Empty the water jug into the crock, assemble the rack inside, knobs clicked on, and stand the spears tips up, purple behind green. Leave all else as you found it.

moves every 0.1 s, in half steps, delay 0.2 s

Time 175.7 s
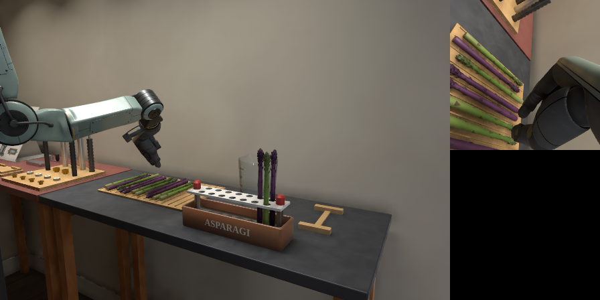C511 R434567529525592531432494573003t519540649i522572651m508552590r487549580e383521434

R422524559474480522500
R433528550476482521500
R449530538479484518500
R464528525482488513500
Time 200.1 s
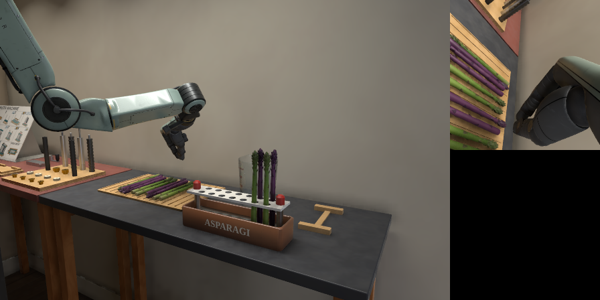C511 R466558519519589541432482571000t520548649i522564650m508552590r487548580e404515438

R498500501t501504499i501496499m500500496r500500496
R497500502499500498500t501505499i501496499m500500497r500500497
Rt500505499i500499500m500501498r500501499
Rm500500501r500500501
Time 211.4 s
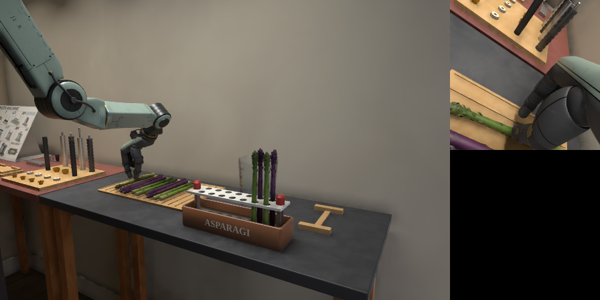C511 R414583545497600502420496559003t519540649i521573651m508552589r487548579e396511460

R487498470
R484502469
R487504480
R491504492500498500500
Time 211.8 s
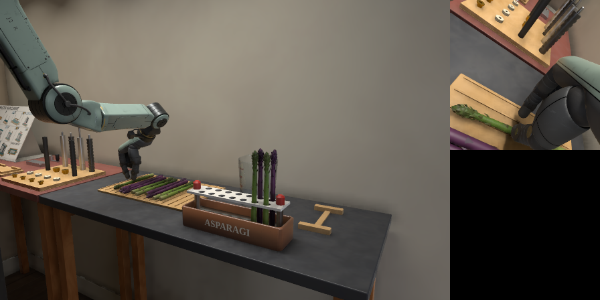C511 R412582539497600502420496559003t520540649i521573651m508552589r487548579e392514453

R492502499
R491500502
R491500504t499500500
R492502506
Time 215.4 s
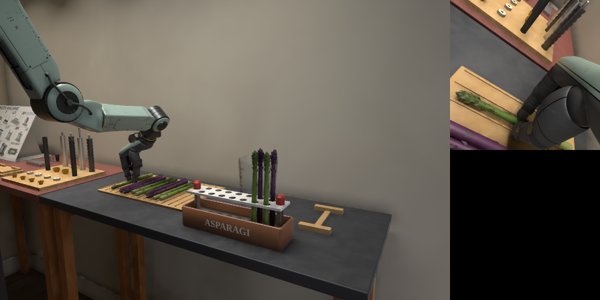C511 R413585542498600502419497559000t519543650i522568652m508552589r487548579e395512457

R499502498
R500496497m500500496r500500496
R505490496m500500496r500500497
R508490494m500500496r500500497
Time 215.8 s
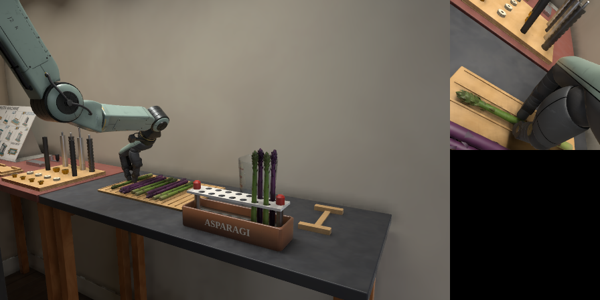C511 R413585542498600502419497559000t519543649i521568651m508552585r487548576e395512457

R514494492m500500496r500501497
R516504491
R509514496m500501497r500501498
R502514499t501503499i501496499m500500499r500500499
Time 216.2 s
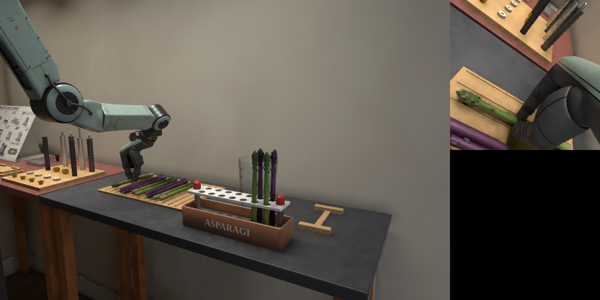C511 R416584540498600502419497559000t519543648i522567651m508552580r487549571e396512457

Rt500501500i500501500m500500502r500499501
R497508500t500499500
Ri500501500
Rt500499500i500501500
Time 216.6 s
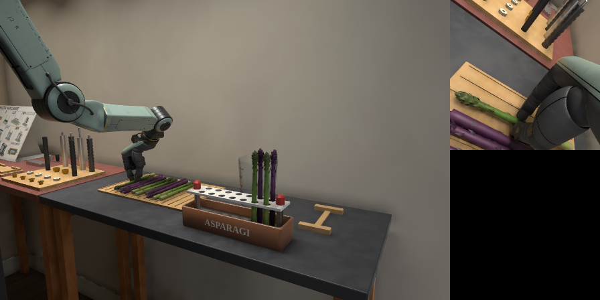C511 R416585540498600502419497559000t519542649i522568651m508553580r487549571e396512457

Rt500499500i499502500
Rt500498500i499503500
hold
R500506500t501503500i501495499m500500508r500500508
Rt501507499i502491498m500500504r500500504
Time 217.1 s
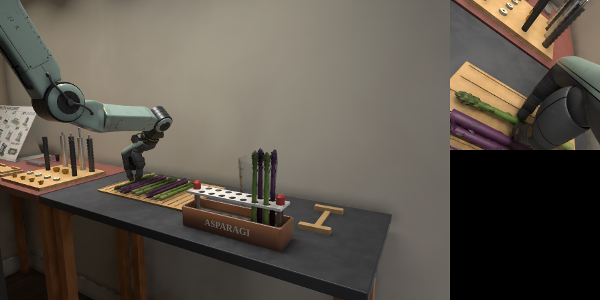C511 R416586540498600502419497559001t519541648i521569651m508553581r487549572e396512457

R499502498m500500499r500501499
R499498498
R498490501m500500496r500500497
R498482501i500493498m500500496r500501497
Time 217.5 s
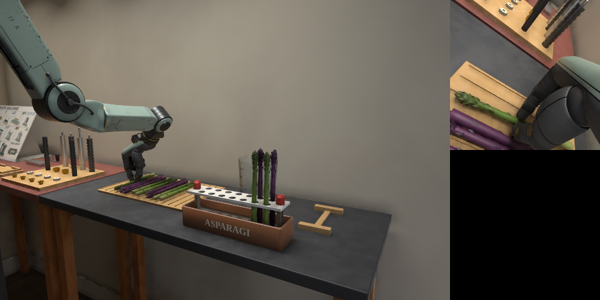C511 R416586540498600502419497559000t520542649i522567651m508553584r487549574e396512457

R499476498
R499472498
R500478500m500501499r499501498
hold
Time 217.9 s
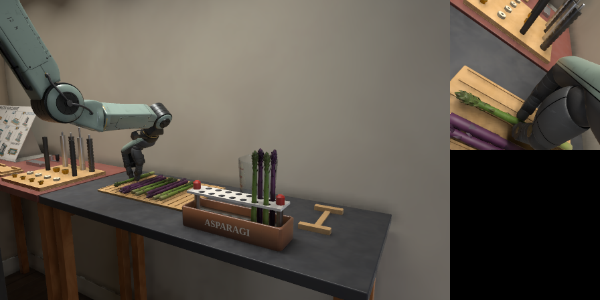C511 R416581540498600502419497559000t519542649i522567651m508553579r487550571e395513456

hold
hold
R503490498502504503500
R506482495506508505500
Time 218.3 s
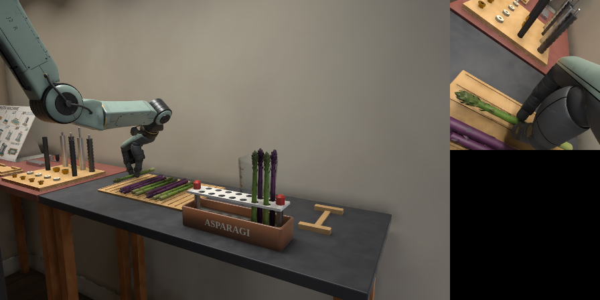C511 R416579540498600502419497559000t519542649i522567651m508554578r486551569e395513456

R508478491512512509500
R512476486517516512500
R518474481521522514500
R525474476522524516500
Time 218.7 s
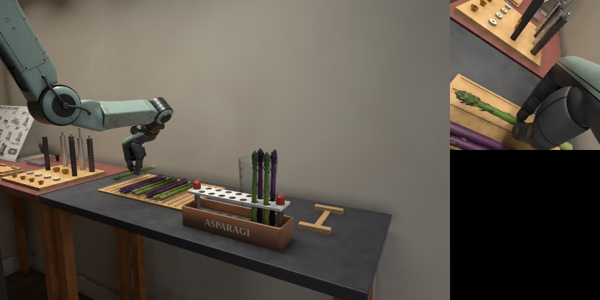C511 R417575539493599509424489564000t519542649i522567651m508554578r486551569e394515450

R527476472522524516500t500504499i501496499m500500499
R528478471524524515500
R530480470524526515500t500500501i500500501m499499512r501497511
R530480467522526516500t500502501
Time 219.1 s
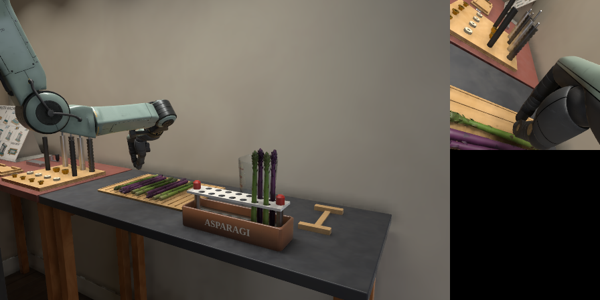C511 R422569534485595527439470573000t520546648i523562649m508554578r486551569e391519440

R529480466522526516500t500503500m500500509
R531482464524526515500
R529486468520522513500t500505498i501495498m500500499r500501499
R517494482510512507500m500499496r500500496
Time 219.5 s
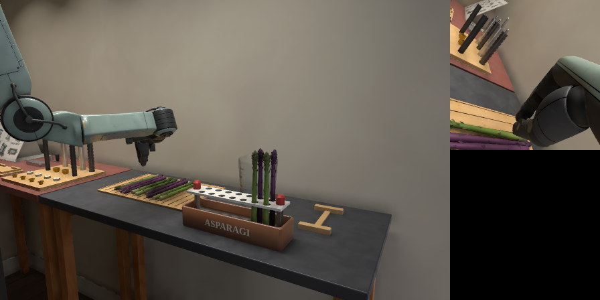C511 R429564528481587547458450576000t520546649i522563651m508553590r487548580e386521431

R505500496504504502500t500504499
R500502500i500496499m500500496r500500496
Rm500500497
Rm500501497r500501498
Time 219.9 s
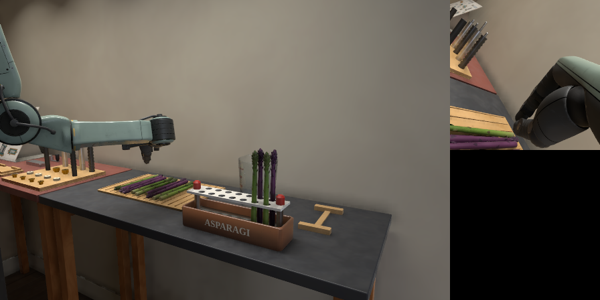C511 R432563525482582554467443575000t519547648i523562650m508552586r487548576e385521429

R498500501499498498500t501503499i501497499m500500499
R495504506495494496500t500499500i500502500m500500502r500500502
R490508513491490494500t500495500i499508500m500500506r500499505
R483512518487488492500t500494500i498513501m500500506r500499506
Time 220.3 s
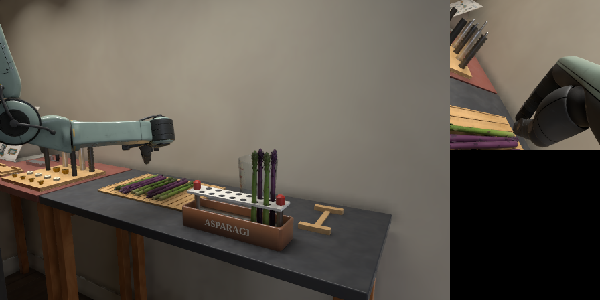C511 R432563525482583553465444575000t519547649i523562650m508552583r487549574e385521430

R478514521484484489500t500495500i499508500
R475516524482480489500
R474518525479478488500
R473518528479476486500
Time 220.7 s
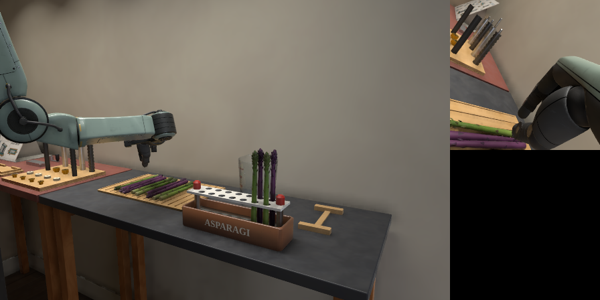C511 R428566529482589542454454576002t519541649i521573651m508552589r487548580e388520434

R472520526479476486500
R474520525479478486500
R477522522478478487500
R477522520479478488500
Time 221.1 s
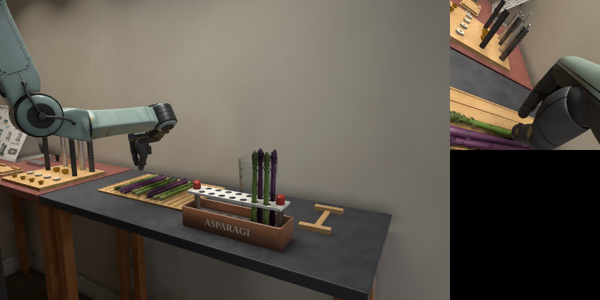C511 R422571534486596524436472572002t519541649i521572650m508552590r487548580e392518443

R480520517482480489500
R485518514484484489500
R489514508488486491500
R494510505492490493500
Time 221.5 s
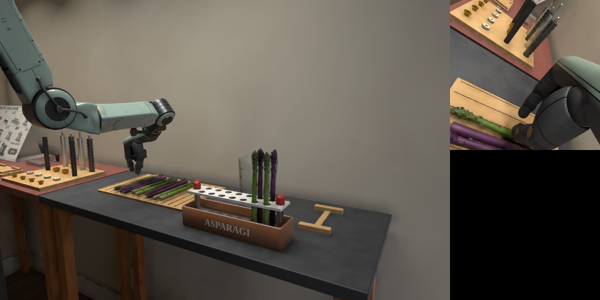C511 R418576537493599508424490564002t519541649i521572650m508552590r487548580e395514452

R496512505495494496500
R498522501
R500524500
R500518500
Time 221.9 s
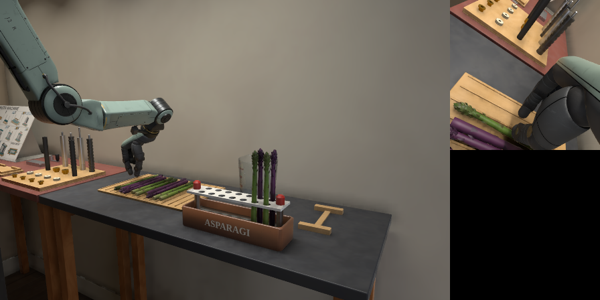C511 R416579538496600501419496559002t519541649i521572650m508552590r487548580e395513455

R500512500
R500510500
R498508501
R494504502
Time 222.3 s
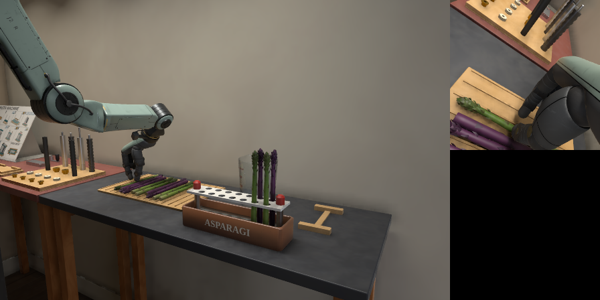C511 R416583538496600501419496559002t519541649i521572650m508552590r487548580e396513456

R492504503
R492504503
R495502504
R495502504
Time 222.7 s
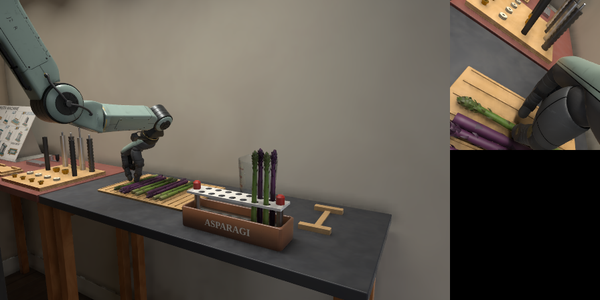C511 R416584539496600502419496559003t519540649i521572650m508552590r487548580e395513456

R494500502t501500500
R494498502
R494498502
R494498505
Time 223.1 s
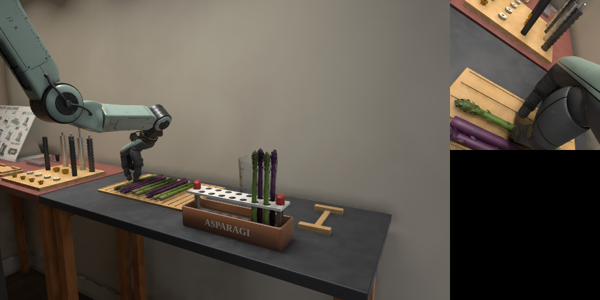C511 R415584539497600501419496559004t519539649i521572650m508552590r487548580e395513456

R494498505t501502500
R494500502
R494500502
R492502503t501503499
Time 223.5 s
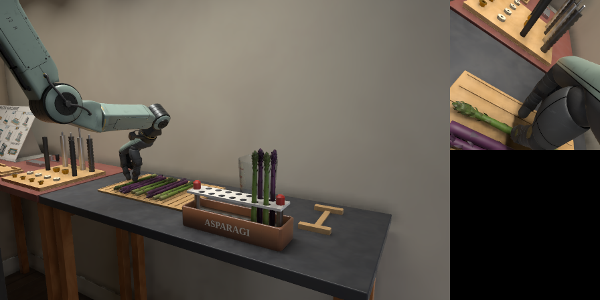C511 R414583540497600502419496559005t520538649i521572650m508552590r487548580e394513456

R491502504
R491504504
R489506506500500500500
R489506506t500503500
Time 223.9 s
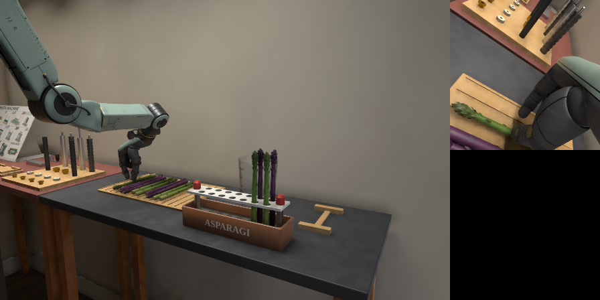C511 R412582541497600502419496559004t520539649i521572650m508552590r487548580e394513456

R489506506t500502500
R492500506t500499500
R495496504t499498500
R501490502
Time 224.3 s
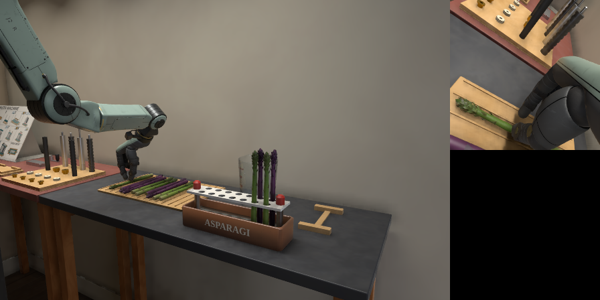C511 R410583542497600501419497559001t520542648i521572650m508552590r487548580e393513456

R507484502
R514482502
R516482501
R518482501
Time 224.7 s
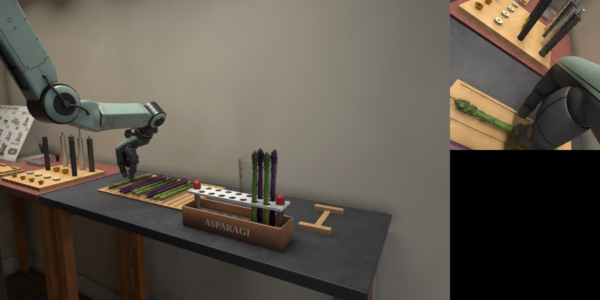C511 R411581542497600502419496559003t519540648i521572650m508552590r487548580e394513457

R516486501
hold
hold
hold
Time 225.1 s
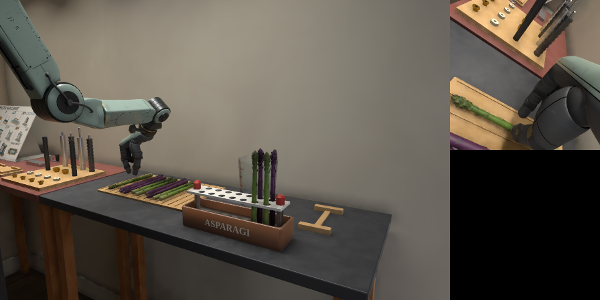C511 R414578543497600502419496559003t519540648i521572650m508552590r487548580e395512457

R495512496502498499500
R491522492
R493526490
R496524495
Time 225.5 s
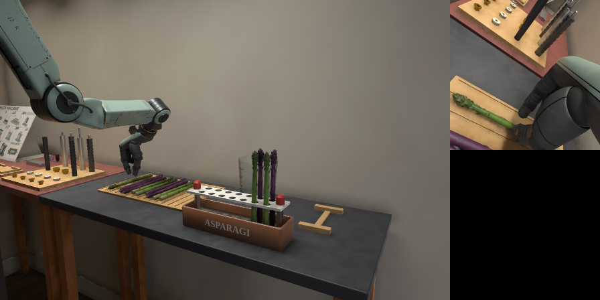C511 R413580542497600502419496558003t519540648i521572650m508552590r487548580e394513457

R499520498
R501516502
R504508499
R506502495
